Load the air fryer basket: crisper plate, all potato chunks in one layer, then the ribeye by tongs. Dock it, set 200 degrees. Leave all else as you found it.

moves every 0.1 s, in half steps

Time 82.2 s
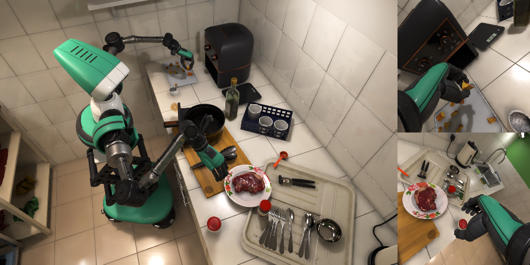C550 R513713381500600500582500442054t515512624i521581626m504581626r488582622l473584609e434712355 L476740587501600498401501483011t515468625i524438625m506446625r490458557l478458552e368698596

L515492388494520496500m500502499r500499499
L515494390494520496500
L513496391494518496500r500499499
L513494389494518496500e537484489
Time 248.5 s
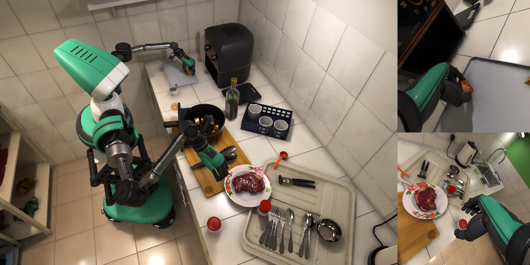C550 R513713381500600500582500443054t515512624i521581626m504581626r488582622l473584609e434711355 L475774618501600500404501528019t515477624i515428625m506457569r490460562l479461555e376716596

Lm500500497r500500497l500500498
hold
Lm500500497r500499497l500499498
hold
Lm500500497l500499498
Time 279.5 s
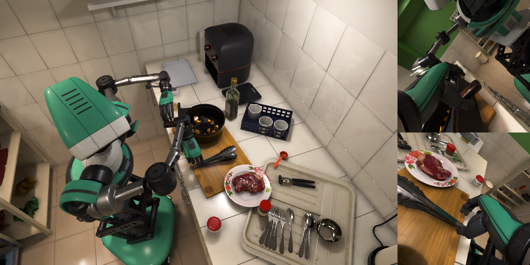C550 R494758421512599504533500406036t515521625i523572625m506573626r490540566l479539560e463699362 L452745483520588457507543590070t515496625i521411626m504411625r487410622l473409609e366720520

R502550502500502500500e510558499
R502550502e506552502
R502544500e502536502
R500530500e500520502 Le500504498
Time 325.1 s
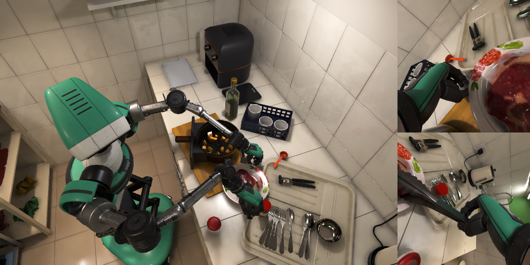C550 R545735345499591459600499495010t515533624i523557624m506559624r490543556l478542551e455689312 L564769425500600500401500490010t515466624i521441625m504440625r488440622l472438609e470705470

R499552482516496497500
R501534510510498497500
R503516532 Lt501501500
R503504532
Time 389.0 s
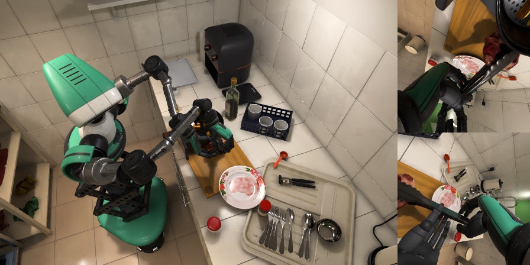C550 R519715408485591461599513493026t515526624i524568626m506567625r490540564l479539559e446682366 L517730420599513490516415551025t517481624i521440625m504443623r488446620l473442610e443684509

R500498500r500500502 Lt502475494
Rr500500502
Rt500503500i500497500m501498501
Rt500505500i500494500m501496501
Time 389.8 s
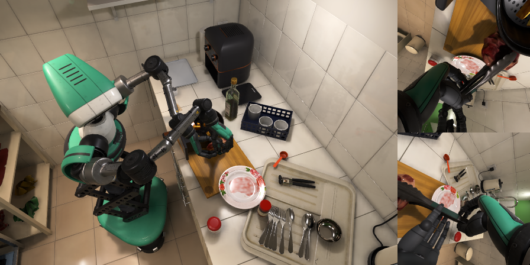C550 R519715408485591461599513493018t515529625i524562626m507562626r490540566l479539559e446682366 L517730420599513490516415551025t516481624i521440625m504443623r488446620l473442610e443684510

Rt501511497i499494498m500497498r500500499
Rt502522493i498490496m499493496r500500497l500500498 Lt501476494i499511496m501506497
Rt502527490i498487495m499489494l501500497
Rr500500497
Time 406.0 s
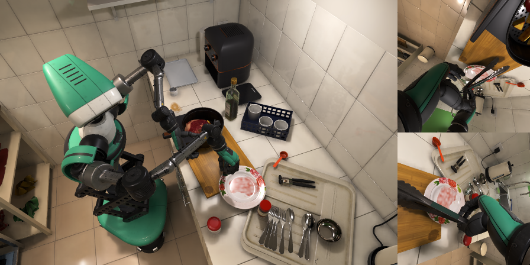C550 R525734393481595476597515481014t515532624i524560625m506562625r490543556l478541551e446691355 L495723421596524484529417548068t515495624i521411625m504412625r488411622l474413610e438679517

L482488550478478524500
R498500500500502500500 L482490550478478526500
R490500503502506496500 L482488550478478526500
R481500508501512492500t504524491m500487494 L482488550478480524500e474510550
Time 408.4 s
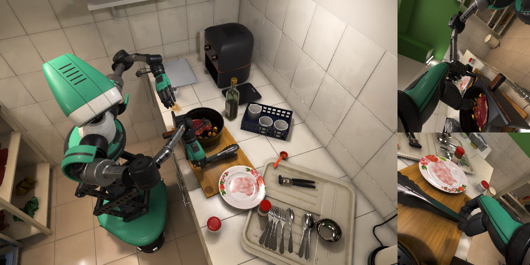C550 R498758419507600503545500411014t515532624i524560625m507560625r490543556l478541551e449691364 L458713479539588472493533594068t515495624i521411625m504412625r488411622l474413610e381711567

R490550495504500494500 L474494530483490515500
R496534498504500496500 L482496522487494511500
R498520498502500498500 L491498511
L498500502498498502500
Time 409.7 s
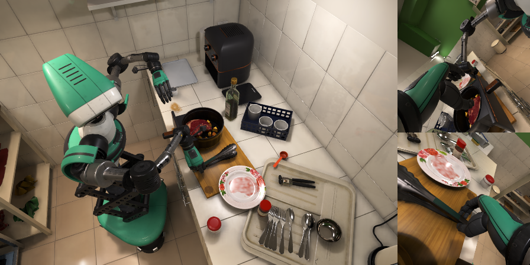C550 R496767418512599506545500411019t515528624i524562625m507561624r490543556l478541551e449694363 L452711485533587464482543588068t515495624i521411625m504412625r488411622l474413610e373715566

Rt500499500i500503500m500503500
R502500500t500493500i500508500m500509501r500498504l500500502
Rt500490500i500510500m500510501l500499503
Rt500494500r500498507l501498506
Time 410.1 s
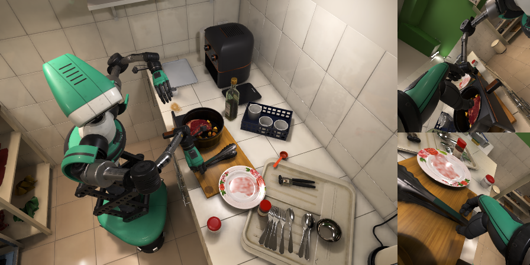C550 R496768418512599506545500411036t515521625i524571625m507571625r490541559l478541554e450694363 L453711485533587464482543588068t515495624i521411625m504412625r488411622l474413610e373715566

Ri499504500r500500504
Ri499501500r500500504l500500503 L500500500
Rl500500502
Rr500500502l500500502
hold
Rr500499501
Rr500499501
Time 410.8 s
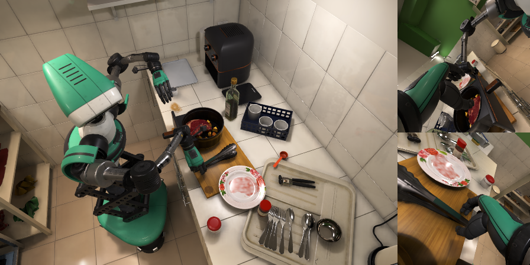C550 R496767418512599506545500411038t515520624i524573625m507573625r490540566l478539559e450694363 L453711485533587464482543588068t515495624i521411625m504412625r488411622l474413610e373715566

hold
R500498500
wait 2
R498488500
R500468500
R500444498
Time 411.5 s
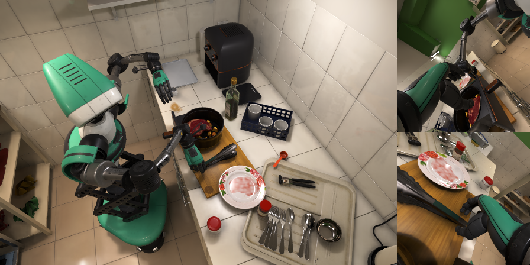C550 R496763418512599506545500411038t515520624i524573625m507573625r490540566l478539559e449693362 L453711485533587464482543588068t515495624i521411625m504412625r488411622l474413610e373715566

R502424494500498500500
R507416481500494500500e476460474
R513418457500490500500
R517424438500484500500
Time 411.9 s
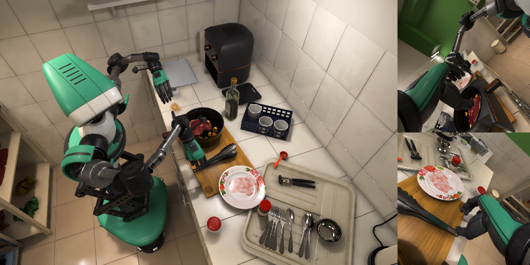C550 R498746412512599507550500413038t515520624i524573625m507573625r490540566l478539559e444686357 L453711485533587464482543588068t515495624i521411625m504412625r488411622l474413610e373715566

R522432426500480500500
R524436420500480500500
R524438420500480500500
R522440424500480500500e454494446
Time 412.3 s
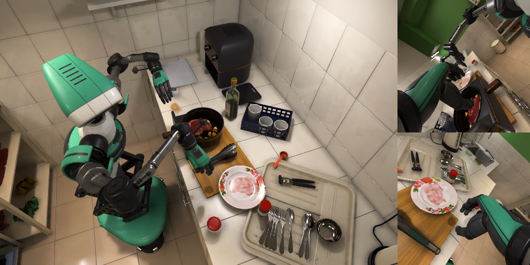C550 R503732395510599508562500422038t515520624i524573625m507573625r490540566l478539559e435685342 L453711485533587464482543588068t515495624i521411625m504412625r488411622l474413610e373715566

R520444430500482500500
R517454442500486500500
R515464457500490498500
R508478473500492498500
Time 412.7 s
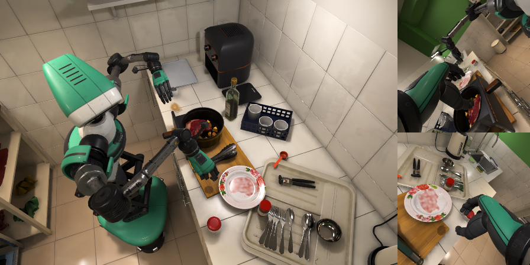C550 R506723384510599510570500428038t515520624i524573625m507573625r490540566l478539559e428685334 L453711485533587464482543588068t515495624i521411625m504412625r488411622l474413610e373715566

R503492488
R500498498
hold
hold
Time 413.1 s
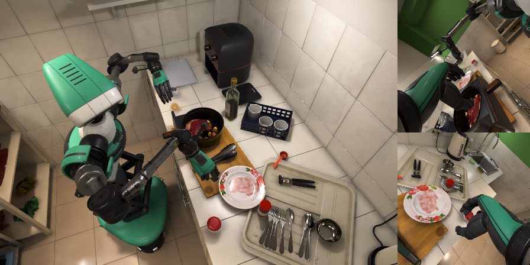C550 R507723383510599509571500429038t515520624i524573625m507573625r490540566l478539559e427685333 L453711485533587464482543588068t515495624i521411625m504412625r488411622l474413610e373715566

hold
hold
B500506499
R500500500 B499516498
B499527496
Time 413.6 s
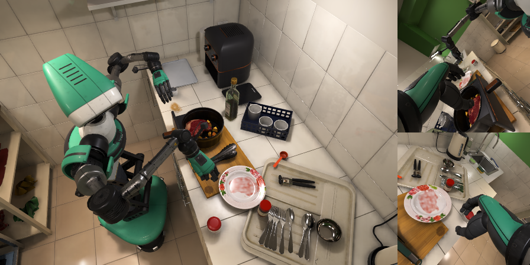C550 R506723384510599510570500429038t515520624i524573625m507573625r490540566l478539559e426685336 L453711486533588465482542589068t515495624i521411625m504412625r488411622l474413610e374715569

B499537495
B499545493
B498550492
B499552492
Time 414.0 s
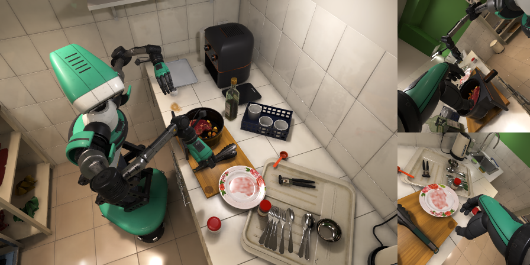C550 R504723401510599509569500428038t515520624i524573625m507573625r490540566l478539559e424685353 L452711504532587464484543589068t515495624i521411625m504412625r488411622l474413610e375715587

B499551492
B499548493
B498542494
B499534495
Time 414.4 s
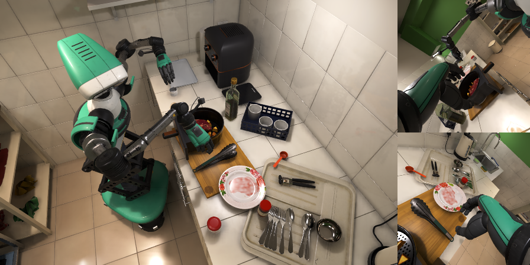C550 R502723419510599509567500426038t515520624i524573625m507573625r490540566l478539559e421685372 L453712523531587463486543589068t515495624i521411625m504412625r488411622l474413610e377715607

B499523496
B500512498
hold
hold
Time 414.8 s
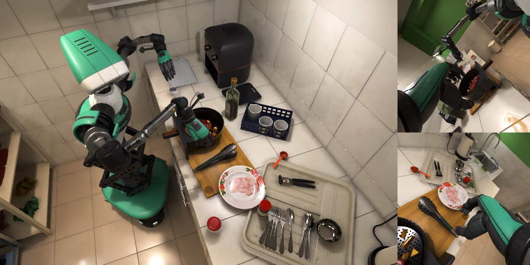C550 R502723424510599509567500426038t515520624i524573625m507573625r490540566l478539559e420685378 L453711529531587462486543589068t515495624i521411625m504412625r488411622l474413610e378715613

hold
hold
hold
hold
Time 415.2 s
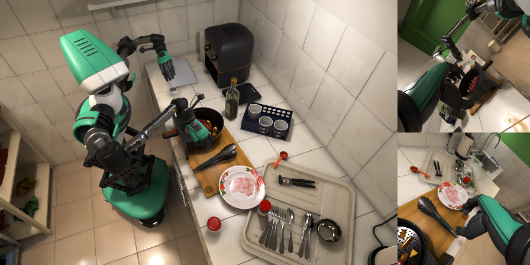C550 R502723424510599509567500426038t515520624i524573625m507573625r490540566l478539559e420685378 L453711528531587463486543589068t515495624i521411625m504412625r488411622l474413610e378715613

hold
L504510480506498502500l499496499
L509522461512494503500t500501500i500499500m500499500r500499500l499495499
L513534439519490507500
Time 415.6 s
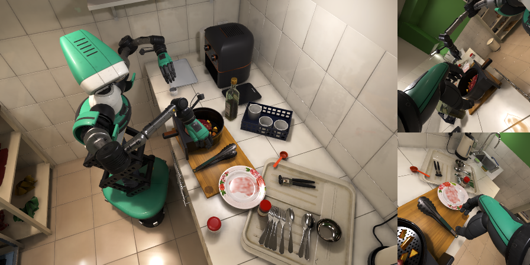C550 R502723424510599509567500426038t515520624i524573625m507573625r490540566l478539559e420685378 L454713526531589465485540590068t515495624i521411625m504411625r488411622l473411609e382713613

L516544424521488508500
L517550412518488505500
L513550407514492503500
L506550405510494499500
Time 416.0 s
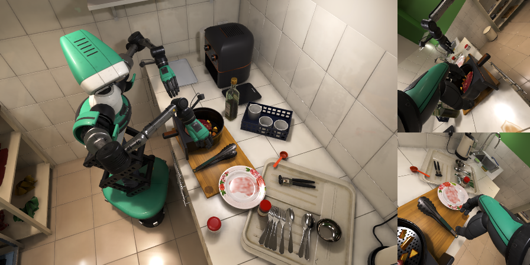C550 R502723424510599509567500426038t515520624i524573625m507573625r490540566l478539559e420685378 L457723510528594480476527593070t515495624i521411625m504411625r488410622l473410609e400705610

L500550406e585464461
L495548406498502496500e577472460
L489546407492504495500e573480454
L483546407486506495500
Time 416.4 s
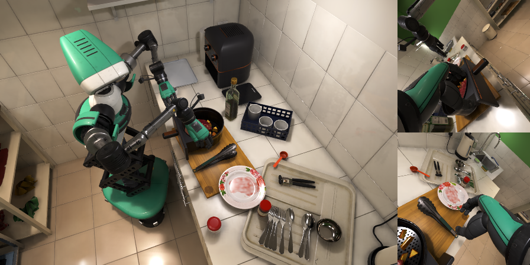C550 R502723424510599509567500426038t515520624i524573625m507573625r490540566l478539559e420685378 L458733490529594483476525594070t515496624i521410625m504411625r488410622l473410609e418699601

L477544410482510495500
L473542416480510498500
L474536426482510497500
L479526441484508497500
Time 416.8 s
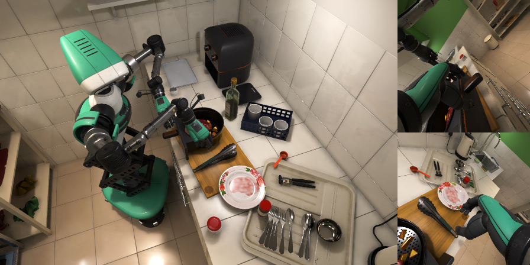C550 R502723424510599509567500426038t515520624i524573625m507573625r490540566l478539559e420685378 L452743469529590468483537591070t515496624i521410625m504411625r488410622l473410609e431703591

L487518459488506499500
L492510479
hold
hold
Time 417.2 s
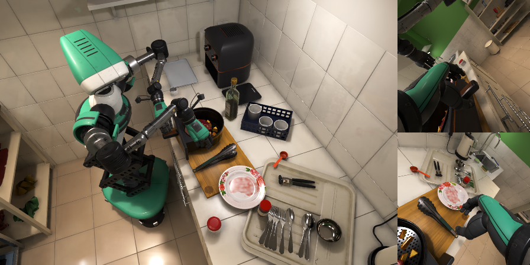C550 R502723424510599509567500426038t515520624i524573625m507573625r490540566l478539559e420685378 L451745463529588463486542590070t515496624i521410625m504411625r488410622l473410609e435708587

hold
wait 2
L502500502
hold
hold
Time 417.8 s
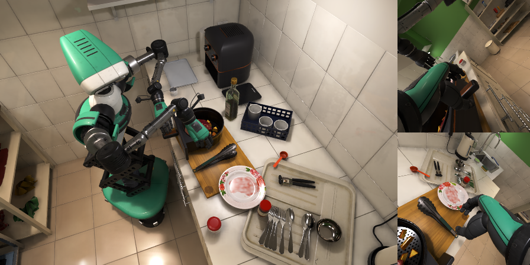C550 R502723424510599509567500426038t515520624i524573625m507573625r490540566l478539559e420685377 L451745463529588463486542590070t515496624i521410625m504411625r488410622l473410609e435708588

L500500500
hold
L500504498
L503518490
L508536479
L514550475e522536474
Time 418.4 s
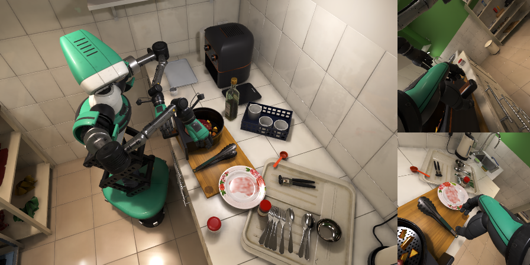C550 R502723424510599509567500426038t515520624i524573625m507573625r490540566l478539559e420685378 L452749461529588463486542590070t515496624i521410625m504411625r488410622l473410609e437711585

L518556474498498500500e520540474
L518556474
L516554477
L514548479
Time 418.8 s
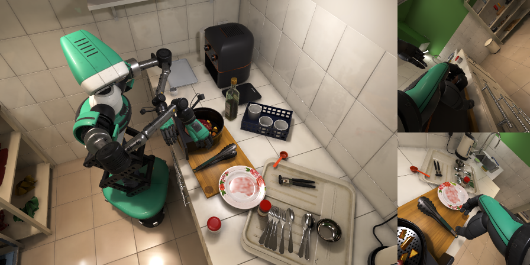C550 R502723424510599509567500426038t515520624i524573625m507573625r490540566l478539559e420685378 L456762456529588463485542589070t515496624i521410625m504411625r488410622l473410609e441720580

L513540483
L507522489
L502506498500500498500
hold
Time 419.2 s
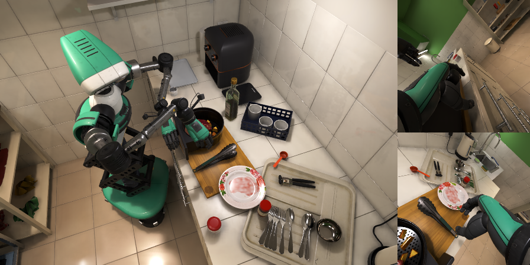C550 R502723424510599509567500426038t515520624i524573625m507573625r490540566l478539559e420685378 L457767454529588463486542589070t515496624i521410625m504411625r488410622l473410609e442724577

hold
hold
hold
Li500513500m500510500r500512500l495498500
Li502507502m499506503r497509502l498513503
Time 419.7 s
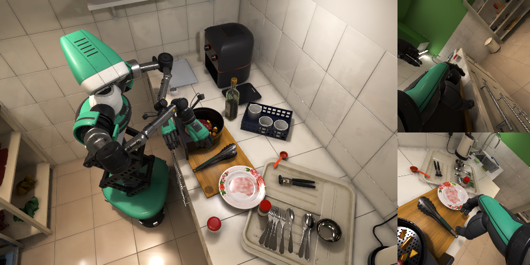C550 R502723424510599509567500426038t515520624i524573625m507573625r490540566l478539559e420685378 L457767454529588463486543589067t515496624i521414625m504413625r488413622l472410609e442724577

Li502514499m500514497r497514499l498513503
Li502514498m501514497r499514498l499513502
Li501514498m501513496r501513497l500513501
Li500514496m501513495r502513496l501513500
